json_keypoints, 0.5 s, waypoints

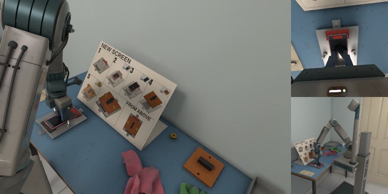R 295 380 34, 0 0 -100, 24 -97 0, 26. Camera 171 -240 673, 52 56 -64, 80 -57 15
{"arm": {"points": [294.8, 380.1, 153.7, 289.6, 402.0, 33.7, 300.5, 357.8, 33.8]}}

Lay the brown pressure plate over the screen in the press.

{"arm": {"points": [310.5, 353.9, 212.0, 308.0, 383.6, 91.8, 318.3, 323.0, 92.3]}}
